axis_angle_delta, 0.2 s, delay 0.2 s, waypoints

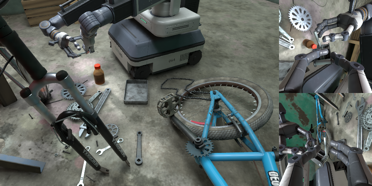R 572 185 290, -46 85 -27, 32 -13 -94, 23, tips 0 -20 145, 12 20 146, -12 20 146. L 526 215 334, 1 -70 -71, 3 -71 70, 20, tips 0 21 145, 12 -1 140, -12 -31 147. Camera 681 1176 821, -32 -68 -66, -90 43 0

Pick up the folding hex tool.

right position: -0.6 1.4 -0.4; rotation: -0.70 -0.24 0.67 0.5; gripper: 2.3; thumb: 0.0 0.0 0.0; index: 0.0 0.0 0.0; middle: 0.0 0.0 0.0
left position: 0.0 0.0 0.0; gripper: 0.6; thumb: 0.0 -2.2 -0.9; index: 0.0 -0.1 0.0; middle: 0.0 3.5 -1.3
